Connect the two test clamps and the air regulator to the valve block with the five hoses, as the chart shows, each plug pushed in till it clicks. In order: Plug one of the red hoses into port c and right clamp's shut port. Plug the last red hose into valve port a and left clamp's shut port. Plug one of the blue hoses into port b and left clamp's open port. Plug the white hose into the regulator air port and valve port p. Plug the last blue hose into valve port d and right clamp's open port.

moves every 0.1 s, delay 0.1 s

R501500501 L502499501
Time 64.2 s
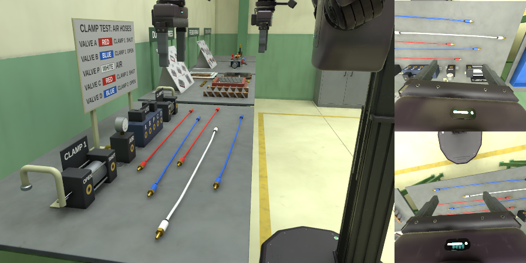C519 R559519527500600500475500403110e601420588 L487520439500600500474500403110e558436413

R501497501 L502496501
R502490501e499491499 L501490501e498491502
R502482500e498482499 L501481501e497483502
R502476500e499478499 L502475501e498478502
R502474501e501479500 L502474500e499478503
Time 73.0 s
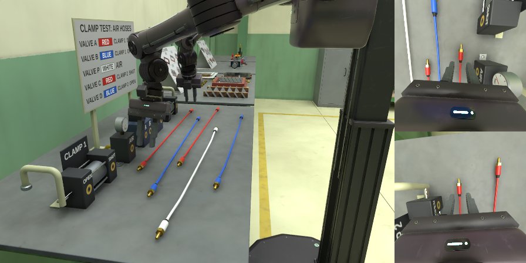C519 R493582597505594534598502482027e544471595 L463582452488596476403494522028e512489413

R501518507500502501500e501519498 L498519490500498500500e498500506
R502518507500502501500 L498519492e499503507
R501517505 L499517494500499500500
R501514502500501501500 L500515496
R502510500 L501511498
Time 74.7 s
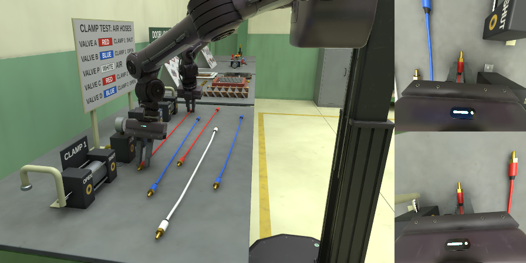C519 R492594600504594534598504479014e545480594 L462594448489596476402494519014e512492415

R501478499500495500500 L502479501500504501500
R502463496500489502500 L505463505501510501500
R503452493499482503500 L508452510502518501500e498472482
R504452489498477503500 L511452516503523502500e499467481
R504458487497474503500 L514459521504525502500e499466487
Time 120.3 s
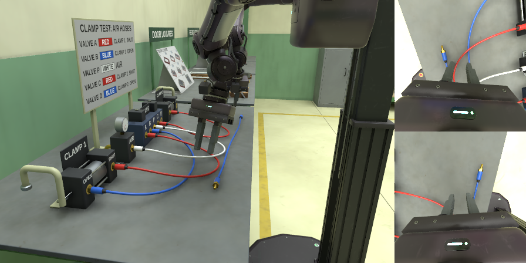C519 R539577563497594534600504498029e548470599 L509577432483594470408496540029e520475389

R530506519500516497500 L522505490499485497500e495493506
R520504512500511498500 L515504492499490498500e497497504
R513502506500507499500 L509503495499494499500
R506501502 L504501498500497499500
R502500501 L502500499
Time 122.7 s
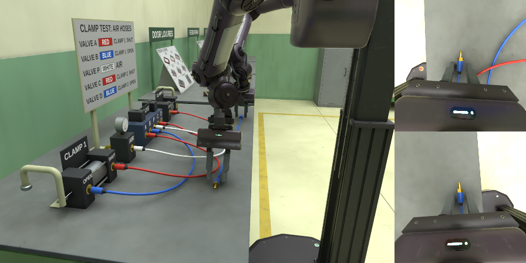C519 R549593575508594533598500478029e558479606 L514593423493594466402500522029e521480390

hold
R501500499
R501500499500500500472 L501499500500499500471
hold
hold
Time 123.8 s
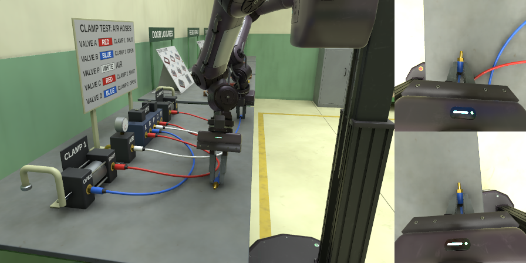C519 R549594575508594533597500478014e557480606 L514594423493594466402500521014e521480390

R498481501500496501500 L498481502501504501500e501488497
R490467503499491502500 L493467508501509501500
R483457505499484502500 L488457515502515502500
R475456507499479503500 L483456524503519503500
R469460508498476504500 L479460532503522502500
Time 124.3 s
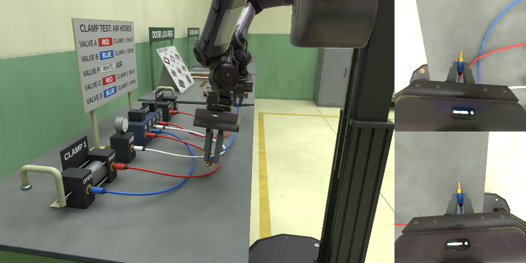C519 R541576576496595532600504501014e565469612 L508576430483595473409495542014e522470387

R466466509498475504500 L477466539503524502500
R466472509497475504500 L478472544504525502500e490484514
R467478508496475504500 L480477549505524502500e487485519
R469482508497475503500 L483482554505523501500e486490523
R471487509497476503500 L486487557504522501500
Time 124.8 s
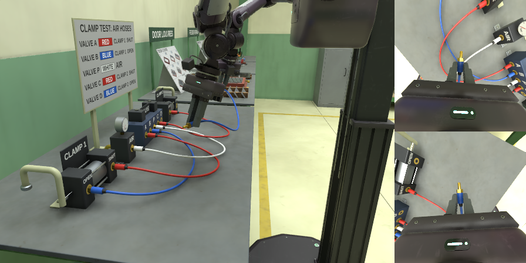C519 R523561581477595520588511547014e582463618 L496561456471595491438489577014e516462396

R473491508496477503500 L487492558504521501500
R476496508497478502500 L490496559504520501500
R479499507497479502500 L493500559504519501500
R481503506497480502500 L495503559504519500500e489504536
R483505506498481503500 L496505558504519500500e491503537
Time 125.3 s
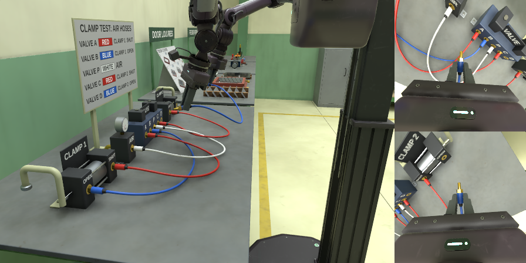C519 R509560585469595502561518577014e589464620 L490560489470595508472483594014e507464415

R484508506498481503500 L497509558504518501500
R486512505498482502500 L497513557504517502500
R485518505498482503500e488508499 L496518555504516502500
R482523505498483503500 L493523550504515502500
R481528506499487504500 L489529542503513503500e503519535
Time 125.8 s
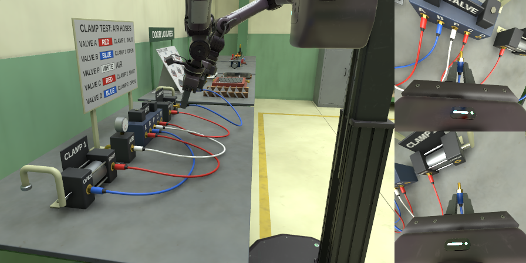C519 R499569589467593487530524592014e584467619 L487569521473593523504477597014e505471437

R480531505500490505500e475513494 L486533533503510504500e505519532
R482531503500493504500 L485532521503506504500
R485526502500496503500 L487527510502503503500
R490517501 L490518503501502502500
R496510499500500502500 L494511499
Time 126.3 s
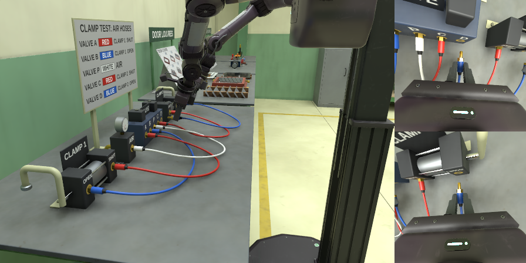C519 R489585591463591482517526595014e573473615 L479584533471591530517474595014e507480448

R498503499 L497505498500500501500
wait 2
R501499499
hold
L501499498
hold
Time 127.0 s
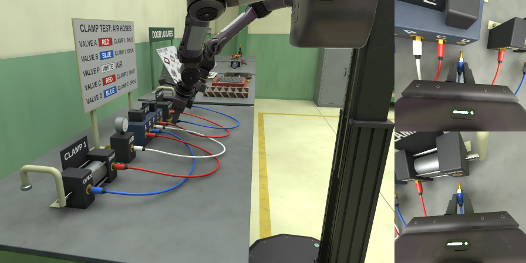C519 R489586591462591482517526595014e573474615 L478586532471591530517475595014e508481449

R502498498
hold
hold
R500499499
hold
R500499499 L499499499
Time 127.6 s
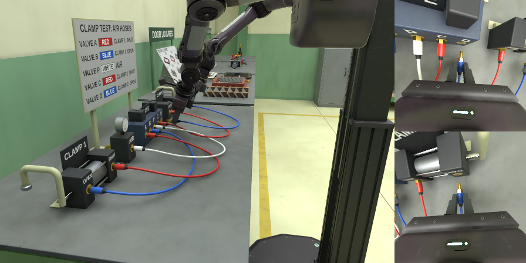C519 R489586591462591482517526595014e573474615 L478586532470591530517475595014e508481449

R498499499 L497499499
R496499499 L497498499
R495499499501499500500 L496498499
R495499500 L495499499
R495498501500500500500 L496499500
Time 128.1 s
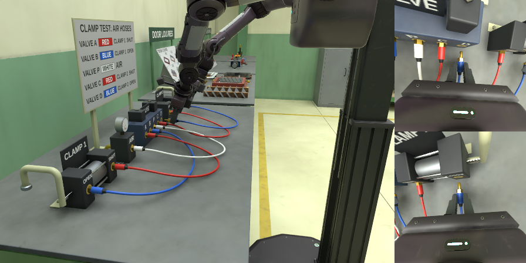C519 R487586591462591482516526595014e571474614 L476585532470591530517475595014e508481449

R496498500 L496499500
R496499499 L496499500
R495499500 L496499500
R495499500 L495499500
R496499500 L495499500
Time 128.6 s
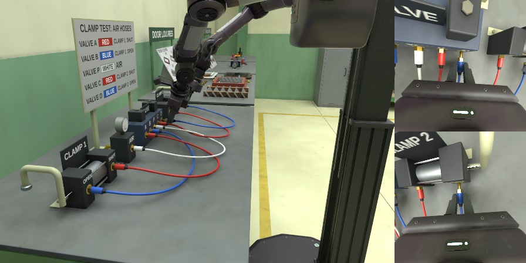C519 R484586592462591482516526595014e569475613 L473586533470591530517475595014e508481450

R495499500 L495499500
R493499500 L493499500
R491499501 L492499501
R490499501 L490499501
R491499501 L491499501
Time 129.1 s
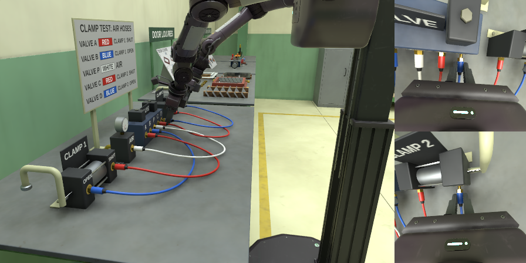C519 R482586592463591481516526595014e566475612 L471586533471591529517475595014e508482452

R490499501 L490499501
R488499502 L488499502
R486500502 L486499502
R484500502 L484499503
R483500502 L482499503
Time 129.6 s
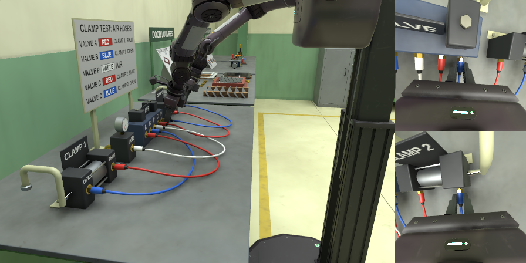C519 R480586593463591481516526595014e564476610 L470585533472592529518475595014e509482453

R483499502 L484499503
R481499503 L481499503
R478499503 L479499504
R496502500500500500500 L496503500500500500500
hold
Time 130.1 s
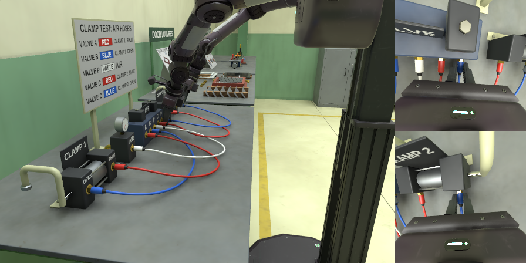C519 R480586593465592481517526595014e563476610 L470586534473592529517475595014e509483454

hold
R495502500 L495502500
L495502500
hold
R497502499 L498502499
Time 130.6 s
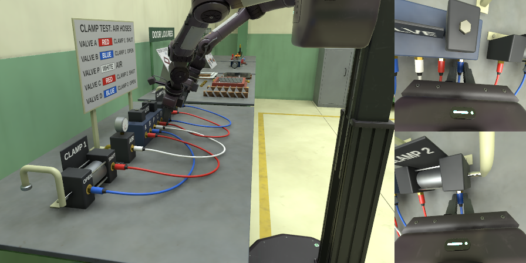C519 R480586593465592481516526595014e564476611 L470586534473592529518475595014e509482454

R503502498 L503502498
R506502498 L506502498
hold
hold
R503502498500500499514 L503502498500500499514
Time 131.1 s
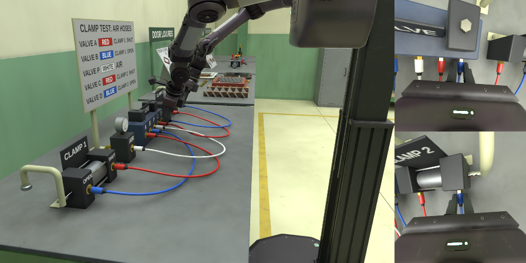C519 R480586593464591481516526595014e566475612 L470586534472591529517475595014e508482452

R500502499 L501502499
L500502499
R501501499500500499515 L501500499499500498515
R504494500 L503494497
R509482500500500499506 L507483495500500500506
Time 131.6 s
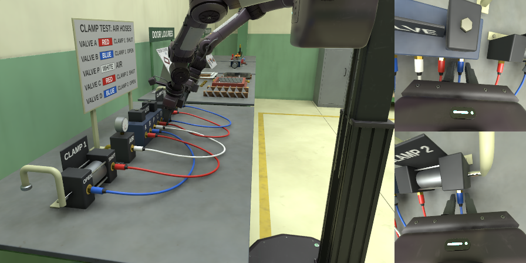C519 R480586593464591481517526595029e566475612 L470586534473592528517475595029e508482452

R522470498 L520470491
R533461495500500500508 L532461489500500500508
R540461494 L539461488e495477483
R541466493500499500506 L541467489500500500505e496478486
R535474493 L535474491
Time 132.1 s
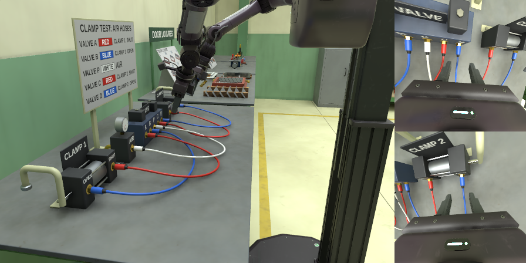C519 R496569591464591481517526595048e587467619 L484568529473592529517475595048e505469441

R528481494 L528481493
R519488496 L519488496
R512493497 L511493497
R506496498 L506496497
R502498498 L502498498500500500503
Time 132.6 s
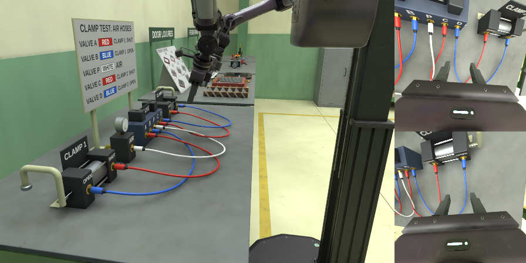C519 R507561590465592481516526595049e599467621 L496561527473592529517475595048e505466439

hold
hold
hold
hold
hold
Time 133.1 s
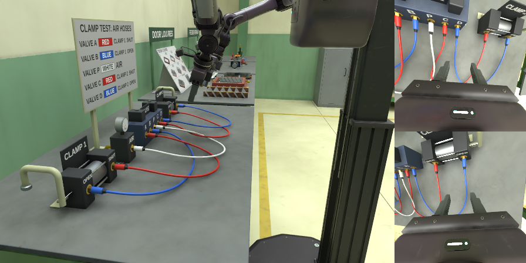C519 R507561590465592481516526595049e598467620 L496560527473592528517475595051e505466439

hold
R501499499
hold
R502499500 L501500498
hold
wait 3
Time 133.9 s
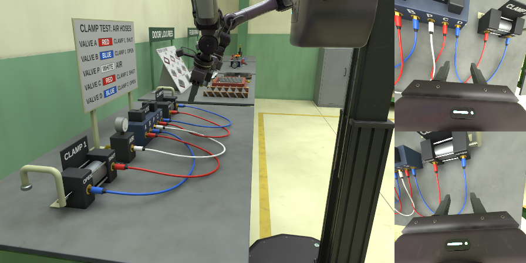C519 R507561590465592480516526595049e599467621 L496561527473592528517475595051e505466439

hold
hold
hold
hold
hold
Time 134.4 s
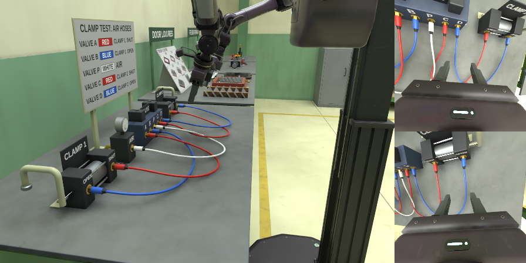C519 R507561590465592481516526595049e599467621 L496561527473592528517475595051e505466439

done
